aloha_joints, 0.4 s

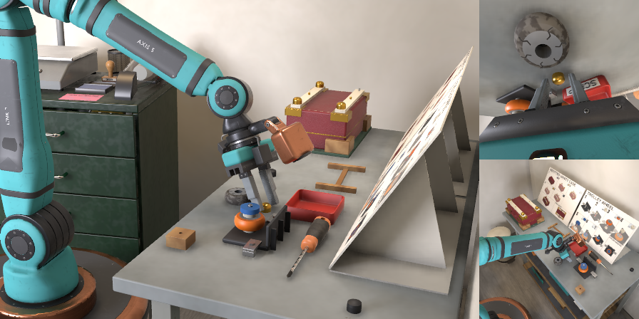R joints -28 -6 124 -17 39 35, 593 236 818, 44 3 -90, -6 100 0, 38. Camera 1404 -650 1329, -67 67 -33, 70 71 1
[-0.487, -0.107, 2.162, -0.291, 0.681, 0.614, 0.34]

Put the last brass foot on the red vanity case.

[-0.486, -0.105, 2.163, -0.291, 0.681, 0.612, 0.00]
